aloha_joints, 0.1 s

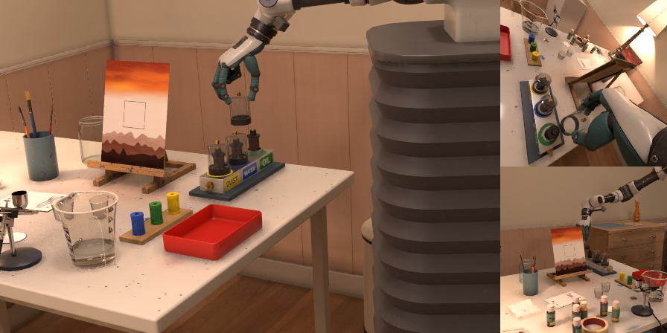R joints -1 58 82 77 -52 -32, 419 -539 907, 0 0 -100, 95 31 0, 39, tips 16 19 124, 25 74 125, 6 73 125, -10 43 56, -22 42 51. Torso joints 446. Base. Camera 205 1306 1338, 10 -95 -31, -99 -9 -6
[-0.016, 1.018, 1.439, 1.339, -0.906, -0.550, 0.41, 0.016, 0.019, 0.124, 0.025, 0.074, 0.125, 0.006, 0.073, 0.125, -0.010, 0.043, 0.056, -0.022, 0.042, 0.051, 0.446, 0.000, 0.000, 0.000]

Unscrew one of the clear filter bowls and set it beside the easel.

[0.200, 0.829, 1.217, 1.109, -0.942, -0.522, 0.25, 0.018, 0.039, 0.120, 0.023, 0.064, 0.123, 0.006, 0.062, 0.122, -0.010, 0.044, 0.056, -0.021, 0.042, 0.051, 0.446, 0.000, 0.000, 0.000]
